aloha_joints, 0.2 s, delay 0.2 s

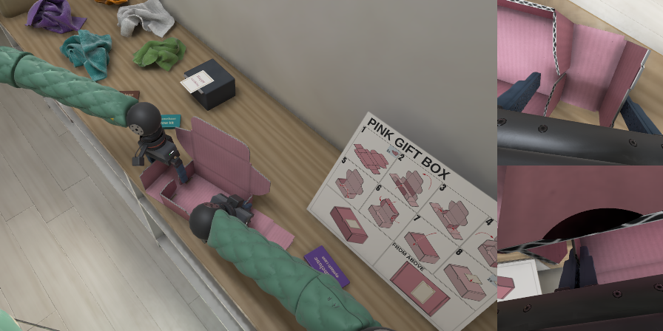R joints 87 44 -119 121 -161 66 -78, 736 -148 52, 72 3 -69, -5 100 0, 3. L joints 78 44 -98 112 -101 67 -107, 683 105 55, 1 -21 -98, -7 98 -21, 110. Torso joints 801. Base. Camera 310 -502 1037, 45 36 -82, 63 -78 0
[1.364, 0.775, -1.707, 1.963, -1.762, 1.170, -1.867, 1.00, 1.516, 0.763, -2.075, 2.112, -2.812, 1.151, -1.360, 0.02, 0.801, 0.000, 0.000, 0.000]

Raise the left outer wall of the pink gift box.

[1.331, 0.764, -1.721, 1.932, -1.790, 1.141, -1.880, 1.00, 1.515, 0.758, -2.079, 2.101, -2.790, 1.135, -1.371, 0.00, 0.801, 0.000, 0.000, 0.000]
